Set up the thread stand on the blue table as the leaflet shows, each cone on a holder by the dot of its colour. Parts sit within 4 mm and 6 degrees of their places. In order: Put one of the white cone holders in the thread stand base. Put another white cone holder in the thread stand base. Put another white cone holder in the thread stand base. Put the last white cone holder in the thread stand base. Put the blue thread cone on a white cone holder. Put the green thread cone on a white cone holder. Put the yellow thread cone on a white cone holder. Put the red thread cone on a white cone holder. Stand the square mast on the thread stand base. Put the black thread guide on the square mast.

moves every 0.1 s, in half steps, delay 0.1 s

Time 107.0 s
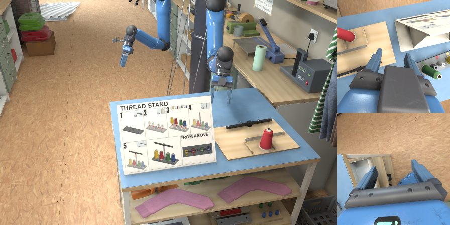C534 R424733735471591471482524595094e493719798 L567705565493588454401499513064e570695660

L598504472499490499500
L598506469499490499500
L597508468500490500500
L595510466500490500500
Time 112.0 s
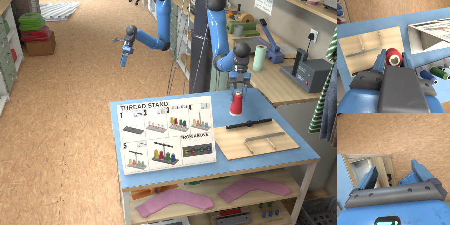C534 R424733735471591471482524595094e493719798 L575697566493588453401500515043e574693658

L400486532500512500500
L399490531500512500500
L398492529501512501500
L399492528501512501500
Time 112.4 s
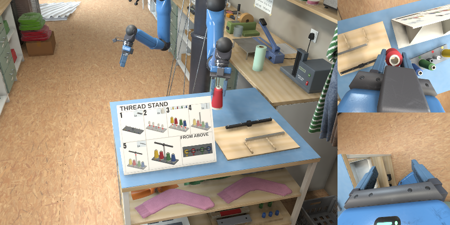C534 R424733735471591471482524595094e493719798 L553695574489588454403500524043e564695661

L399494528500512500500
L398498524500512500500
L398500521500512500500
L398502521500512500500
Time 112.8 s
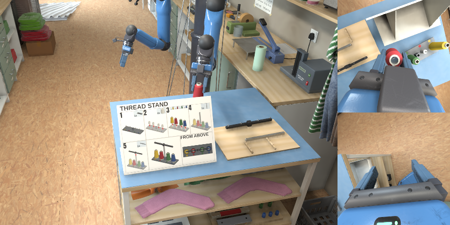C534 R424733735471591471482524595094e493719798 L531695579485588455405500532043e554696663

L398506518501510501500
L398508515501510501500
L398512512499510501500
L399518511499510501500
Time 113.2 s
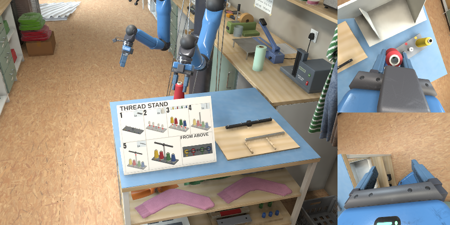C534 R423733735471591471482524595094e493719798 L508697583481588457408500540043e544695665

L402526505500508500500
L407534501500508500500
L418548499499508501500
L435558496499506501500
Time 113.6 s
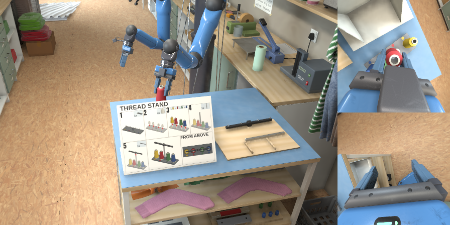C534 R423733735471591471482524595094e493719798 L487705584479588458411500545043e535693668

L463556497
L487544498500502500500
L497524500
L500508500
